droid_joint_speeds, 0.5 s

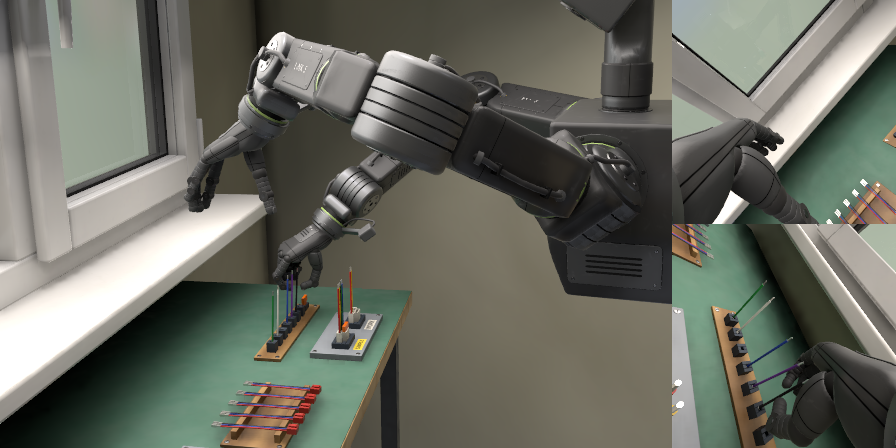R joints 101 33 -123 97 60 -26 39, 589 -73 62, 17 -2 -98, 69 71 11, 6, tips 15 26 90, 15 52 91, 5 37 62, -9 34 55, -18 33 50. L joints 141 60 -123 114 88 -68 53, 509 254 293, 0 0 -100, -100 0 0, 81, tips 13 10 103, 18 -89 104, 3 -90 105, -11 -90 102, -24 -88 86. Torso joints 660. Base. Camera -51 1232 546, 38 -89 -24, -92 -39 -3

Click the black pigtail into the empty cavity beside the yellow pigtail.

[-0.03, 0.01, 0.02, 0.00, -0.06, -0.01, 0.03, 0.98, 0.001, 0.012, 0.001, 0.001, -0.011, 0.001, 0.000, 0.000, 0.000, 0.000, 0.000, 0.000, 0.000, 0.000, 0.000, 0.00, 0.00, 0.00, 0.00, 0.00, 0.00, 0.00, 0.00, 0.000, 0.000, 0.000, 0.000, 0.000, 0.000, 0.000, 0.000, 0.000, 0.000, 0.000, 0.000, 0.000, 0.000, 0.000, 0.000, 0.000, 0.000, 0.000]
